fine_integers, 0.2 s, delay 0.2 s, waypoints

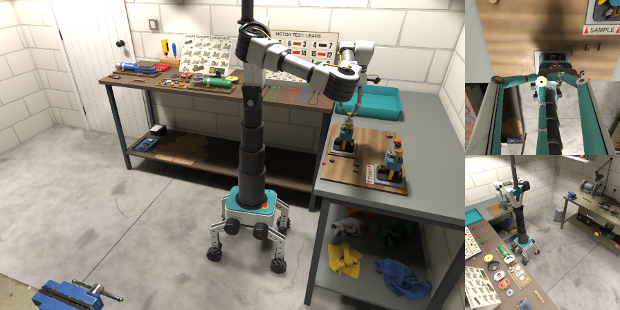R 470 -15 1022, -1 0 -100, -62 -78 0, 20, tips 0 -18 199, 13 8 199, -14 8 199. Base. Camera 248 -1418 1658, -21 81 -54, 97 23 -2
46998,-1523,102219,-29674,10315,119,2020,0,-1778,19851,1301,764,19877,-1449,817,19876,0,0,0

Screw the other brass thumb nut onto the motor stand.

46998,-1523,101419,-29649,10407,85,520,0,-1141,19672,576,271,19586,-597,203,19527,-4,-20,2
